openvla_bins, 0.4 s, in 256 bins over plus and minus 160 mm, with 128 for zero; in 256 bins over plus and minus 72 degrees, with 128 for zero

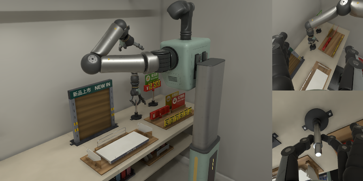R -1 118 1973, 5 95 32, 94 -16 31, 11, tips 0 -15 144, 23 77 145, 0 13 146, -23 77 145. L -33 -287 1476, 23 21 95, 96 13 -27, 126, tips 0 76 145, 23 -74 147, 0 -74 147, -23 -74 147. Base. Camera 898, -2 -94 -33

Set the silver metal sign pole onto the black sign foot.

128 129 128 128 128 128 1 128 128 128 128 128 128 128 128 128 128 128 128 128 128 128 128 128 128 255 128 128 128 128 128 128 128 128 128 128 128 128 128 128 128
